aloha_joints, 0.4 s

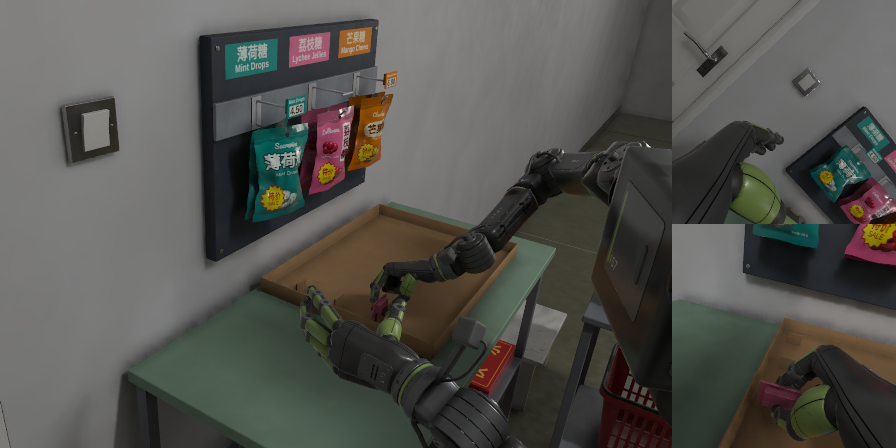R joints 35 70 -75 124 -10 -53 124, 443 -261 42, 39 32 -86, 87 -44 23, 5, tips 15 36 124, 24 56 126, 6 56 125, -10 43 58, -21 41 53. L joints 2 26 1 126 72 -36 55, 458 129 290, 23 -97 2, -97 -23 -10, 96, tips 15 12 123, 21 -106 124, 4 -106 125, -13 -107 122, -28 -104 102. Torso joints 434. Base. Camera 395 786 699, 13 -90 -41, -98 -17 6
[0.035, 0.459, 0.018, 2.206, 1.249, -0.634, 0.954, 1.00, 0.015, 0.012, 0.123, 0.021, -0.106, 0.124, 0.004, -0.106, 0.125, -0.013, -0.107, 0.122, -0.028, -0.104, 0.102, 0.605, 1.230, -1.314, 2.169, -0.173, -0.929, 2.166, 0.05, 0.015, 0.036, 0.124, 0.024, 0.056, 0.126, 0.006, 0.056, 0.125, -0.010, 0.043, 0.058, -0.021, 0.041, 0.053, 0.434, 0.000, 0.000, 0.000]

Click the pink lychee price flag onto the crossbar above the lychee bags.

[0.035, 0.459, 0.018, 2.206, 1.249, -0.634, 0.954, 1.00, 0.015, 0.012, 0.123, 0.021, -0.106, 0.124, 0.004, -0.106, 0.125, -0.013, -0.107, 0.122, -0.028, -0.104, 0.102, 0.595, 1.220, -1.317, 2.157, -0.194, -0.932, 2.170, 0.00, 0.016, 0.042, 0.123, 0.023, 0.051, 0.124, 0.006, 0.054, 0.125, -0.010, 0.043, 0.057, -0.021, 0.041, 0.052, 0.434, 0.000, 0.000, 0.000]
